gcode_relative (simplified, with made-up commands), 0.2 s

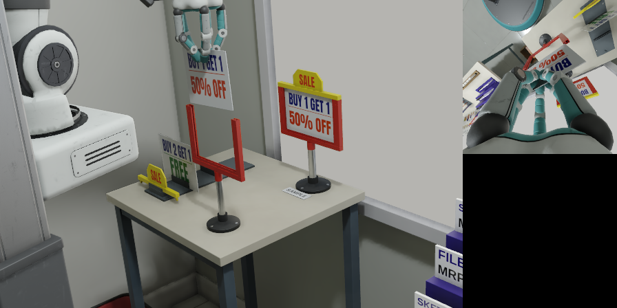R 455 3 384, -7 -6 -100, 97 -22 -5, 9, tips 0 -11 146, 9 -3 148, 7 11 147, -8 11 147, -9 -2 148. Base. Camera -573 -978 707, 69 63 -36, 64 -76 -9

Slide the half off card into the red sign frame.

G91 G1 X0.5 Y0.1 Z-4.1 A0.0 B0.0 C0.0 S0.0
